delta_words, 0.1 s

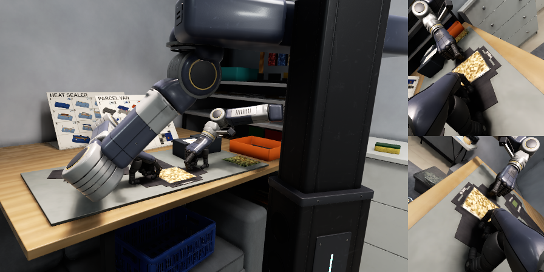R -16 356 1051, -5 100 -4, -75 -7 -65, 27, tips 16 18 107, 16 75 108, 6 43 74, -10 40 66, -21 39 60. L -185 357 905, 5 100 5, -75 6 -65, 27, tips 16 -18 107, 16 -75 107, 6 -44 74, -10 -40 66, -21 -39 59. Base. Camera 363, 1 20 98, 100 -4 0

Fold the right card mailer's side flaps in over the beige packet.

R left 4 down 2 near 4 tipaway 0 close 1t500501500i500500500m500500500r500500500l500500500 L right 5 down 3 away 4 tipaway 0 close 1t500499500i500500501m500500500r500500500l501500499
